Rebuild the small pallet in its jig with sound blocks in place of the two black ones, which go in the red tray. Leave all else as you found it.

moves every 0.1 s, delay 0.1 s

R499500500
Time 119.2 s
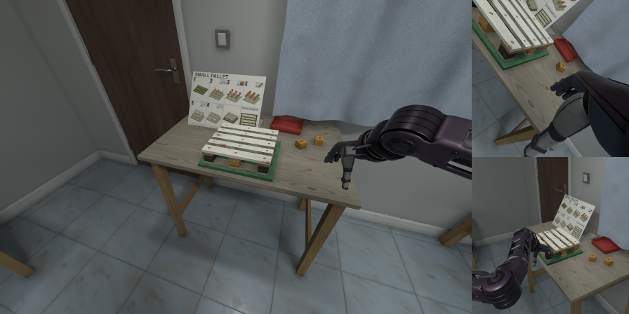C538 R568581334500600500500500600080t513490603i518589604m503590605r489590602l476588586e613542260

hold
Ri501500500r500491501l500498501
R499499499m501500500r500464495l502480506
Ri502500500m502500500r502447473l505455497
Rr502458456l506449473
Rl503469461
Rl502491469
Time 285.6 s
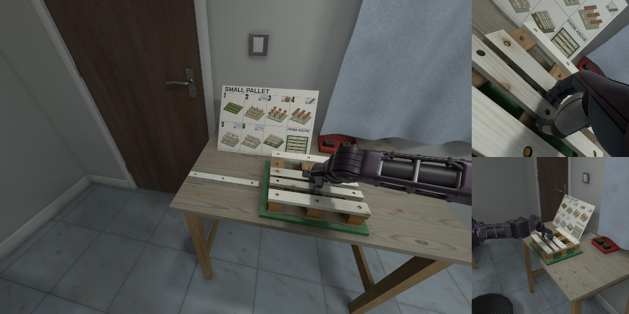C538 R564607344502600501518499598023t513522604i520558605m505558605r491536547l482535543e606545274

hold
R499501499
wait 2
Rt500510498i499495499m500495499
R499500499t500499500i500499500m500499500
Rt500498500i500502500m500502500
Rt500496500i500504500m500504500
hold
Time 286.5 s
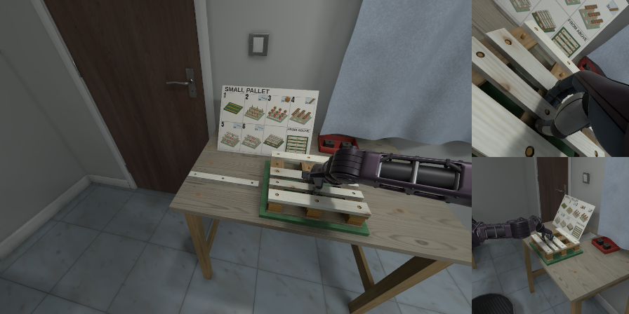C538 R564607344502600501518499598027t513520604i520560605m505559605r491536547l482535543e606546274

Rt500498500
Ri500499500m500502500
Rm500502500
R499493500
R498481501m500503500
R487473504t500499500m500501500r500500501l500500501e493485505
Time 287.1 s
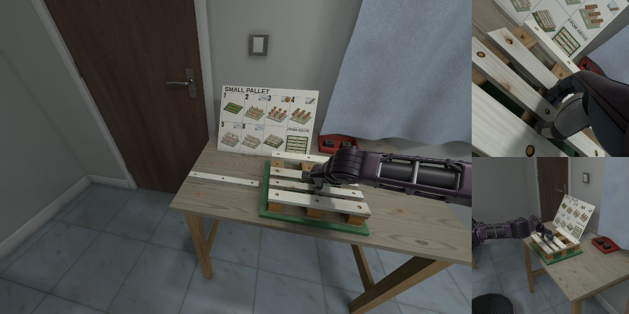C538 R564606344502600501518499598031t513518604i520561605m505562605r491536547l482535543e606545274

R471471510m500499500r500499504l500499503e482480517
R457478515i500501500r500499503e472481528
R449488519500501500500r500499506l501498503e465486534
R446498520r500499504l501499503e461492536
R446505519r500499504l501499502e458497535
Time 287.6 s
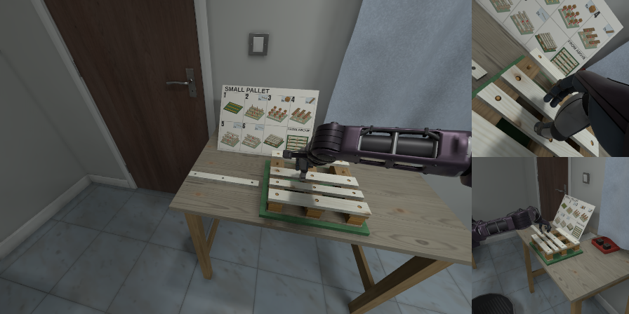C538 R547595351502600501519499598032t513517604i520562605m505562605r491534553l482533547e592536288

R447508518500500501500r500500502e457501532
R447511518l500500501e455505530
R448513518l500500501e454509527
R448515518l500500501e452511524
R448518518501501500500l500500501
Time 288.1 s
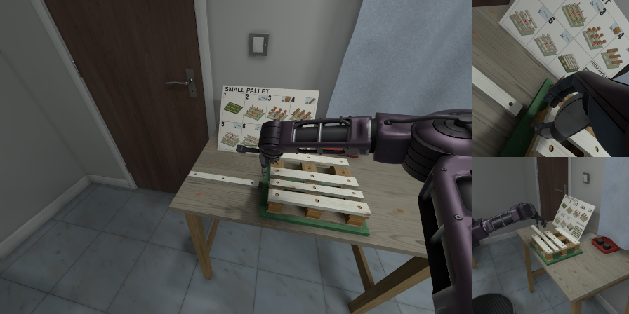C538 R521601360501600500519500598032t513517604i520562605m505562605r491534555l482532549e569539302

R449520518
R450523517500501501500
R452526517
R459528514
R468529511e461524502
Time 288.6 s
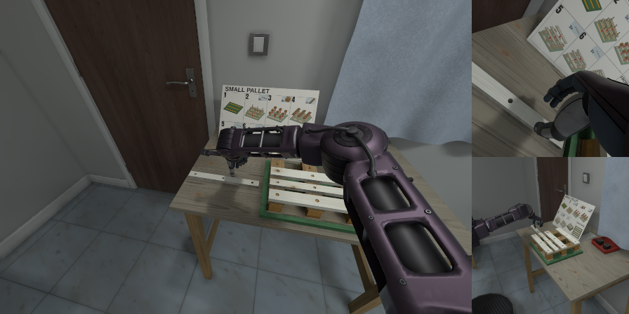C538 R496612369500600499520501598032t513517604i520562605m505562605r491534556l482532550e543551309

R481523506
R491512503
hold
hold
hold
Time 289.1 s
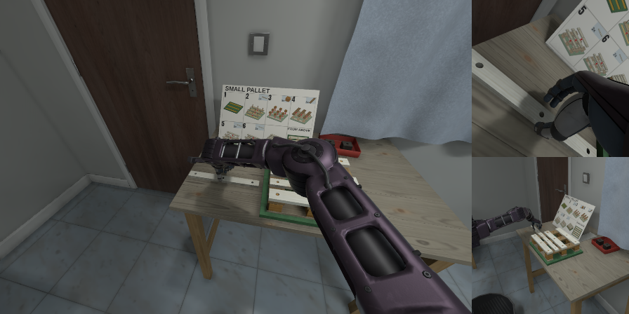C538 R489619372500600500520500598032t513517604i520562605m505562605r491534556l482532550e536556309

hold
hold
R501500500
hold
hold
R499500499
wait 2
R500503499t500498500i500501500m500502500
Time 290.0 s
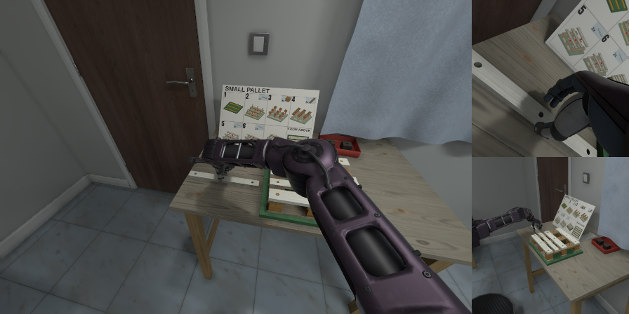C538 R489620372500600500520500598032t513517604i520562605m505562605r491534556l482532550e537556309

R500507499
R500511500501500500500i500501500
R500512500
R500508499
hold
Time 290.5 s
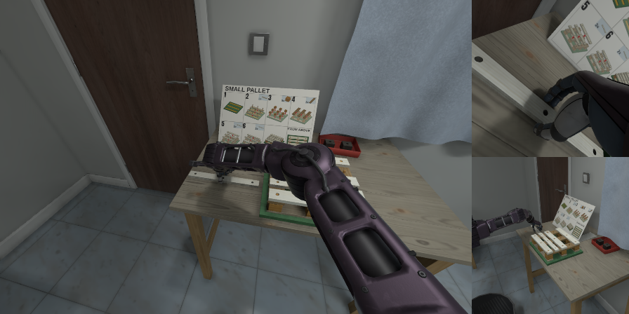C538 R490624372500600500520500598035t513516604i520563605m505564605r491534556l482532550e536559309

hold
hold
Rt500505500i500495500m500495500
hold
Rt500505500i500495500m500495500
Rt500504500i500495500m500495500
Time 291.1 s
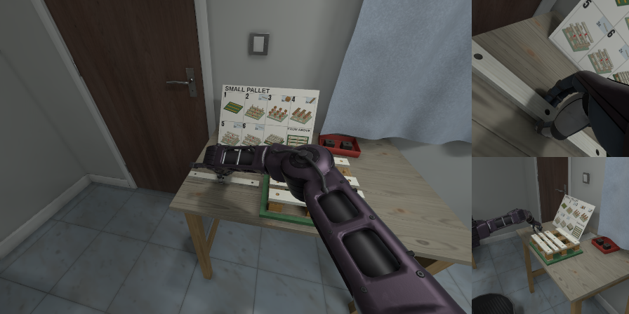C538 R490624372500600501520499598027t513520604i520559605m505559605r491534556l482532550e536559309

Rt500499500i500499500m500495500
Rt500504499i500498499m500498499
Rt501513497i499495499m500496498r500500498l500501499
Rt502521494i499491498m499493497l501500498
R499496499t502521493i499490497m499491496r500500497l501500498
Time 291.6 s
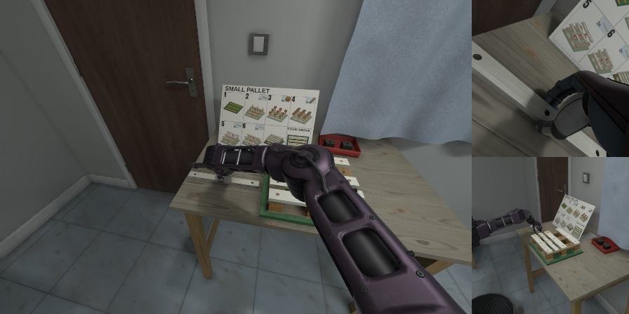C538 R490624372500600501520499598023t513521604i520557605m505557605r491534554l482533549e536559309

R499490500t502521494i499488497m499490496l501500498
R500478500r500500498l501500498
R500463499r500500498
R503451499r500500498l500500498e507469499
R508448499
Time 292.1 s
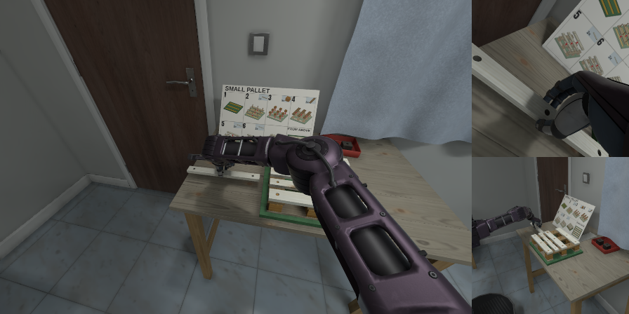C538 R490612372500600501520499598023t513522604i520557606m505557605r492534551l483533546e539551309

R520454499r500500498l500500498
R536466499
R549477499
R555484498r500501498l500501499e547486491
R556487497e547488488
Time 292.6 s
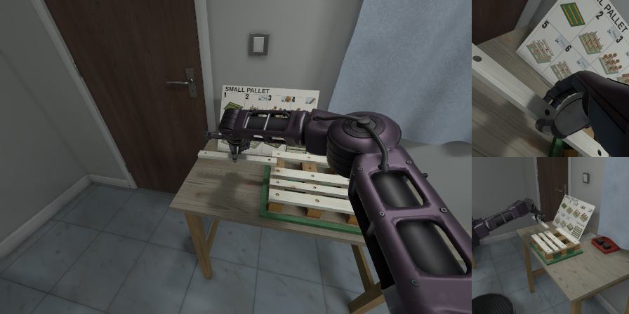C538 R508596372500600501520499598023t513522604i520557606m505557605r492534549l482533544e556541306

R555490497e545492486
R555493497e544496484
R555495498
R556496498
R555497497
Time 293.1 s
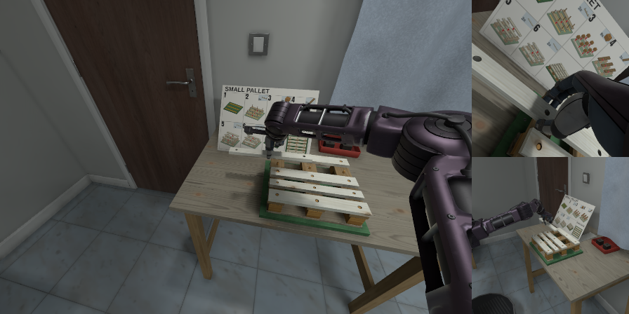C538 R536593371500600501520499598023t513522604i520557606m505557605r492534548l482534543e578539298

R556500497e534503480
R555503497
R553508498500499500500
R551515498
R539520498500500499500
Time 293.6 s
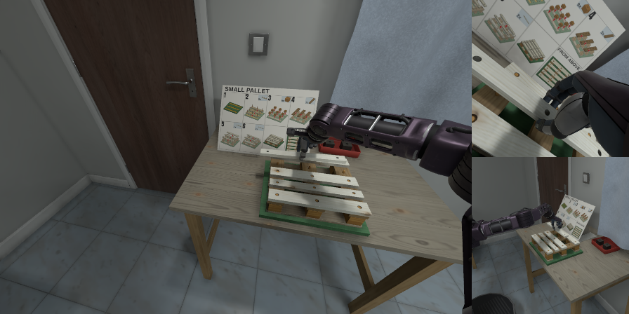C538 R564596371500600500519500598023t513522604i520557606m505557605r492534548l482534543e593543288

R521523498
R505518498
R499509499
hold
R499499499
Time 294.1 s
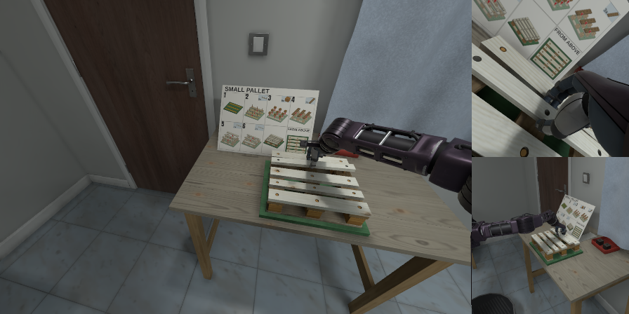C538 R569603370501600500520499598023t513522604i520557606m505557605r492534548l482534543e595547287

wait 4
R498499499
hold
hold
hold
R499499499500500502500
R500499499500500504500
R501501500501500504500
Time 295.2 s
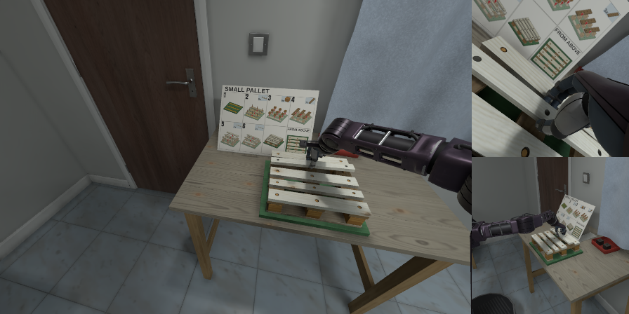C538 R569603370499600500520500598023t513522604i520557606m505557605r492534548l482534543e596547287

R501503500
R499504499t501521493i498488496m500491497r500501499l500501499e500499500
R499505499
R499505499
R499505499
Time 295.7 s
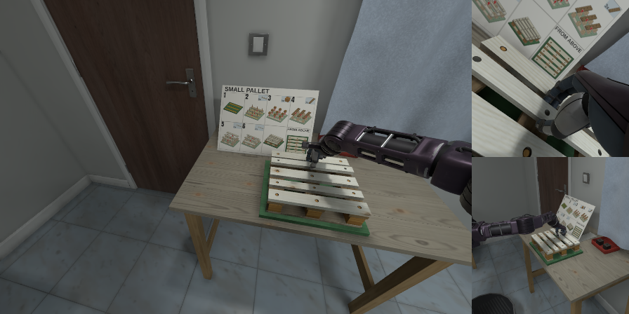C538 R569605370496600501520500598023t512522604i520557605m505557605r492535547l482535543e596548287

R499504499
hold
hold
Rt501511498i499494499m500495499
R499501499499500500500t500499500i500499500m500499500
Rt500498500i500502500m500502500
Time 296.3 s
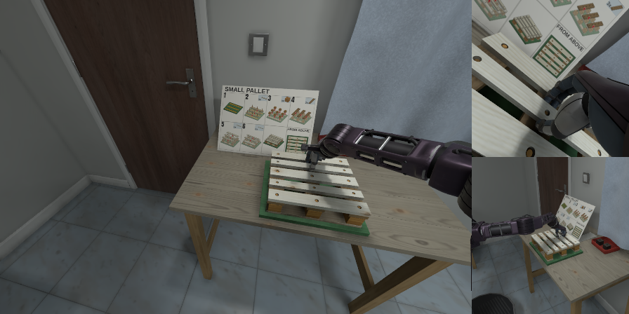C538 R569607370496600501520499598023t512521605i520557606m505557605r492535547l482535542e596549287

Rt500496500i500504500m500504500
Ri500504500m500505500
hold
R500500499m500504500
hold
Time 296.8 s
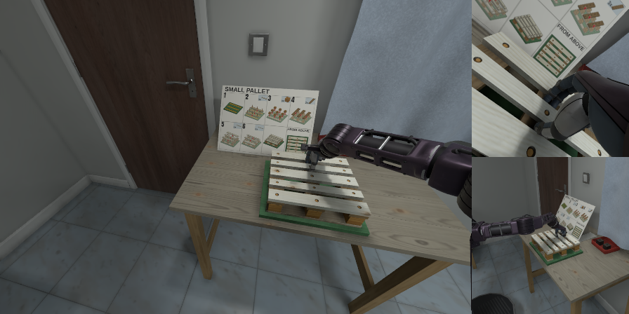C538 R569607370496600501520500598031t512517605i520562606m505560605r492535547l482535542e596549287

R500499499m500504501
R499497500m500504501
R499494500m500504501
R499489500
R499488499m500499500r500500503l500499503
Rm500498500r500499503
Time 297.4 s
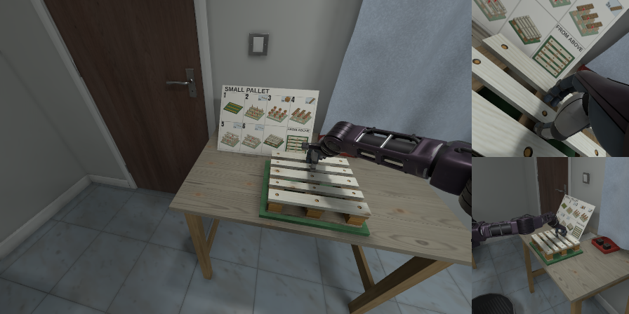C538 R569604370496600501520500598034t512517605i520562606m505564606r492535547l482535543e596547286

Rr500499506l500499505
Rr500500504l500499502
Rl500500501
R500498498t500495500i500505500m500505500r500500502l501499502
R504490495t500483500i500517500m500517500r500499502
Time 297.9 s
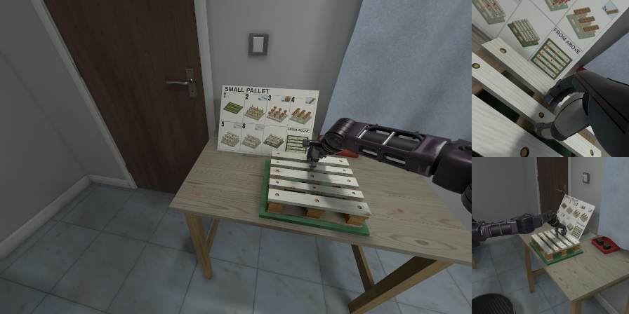C538 R569603370496600500520500598033t512516605i520562606m505562605r492535553l482533547e596547286

R511480490t500482500i500518500m500517500r500500502
R520473482500500499500r500500501l500500501
R527471476
R531472473500500498500l500500501
R533473473
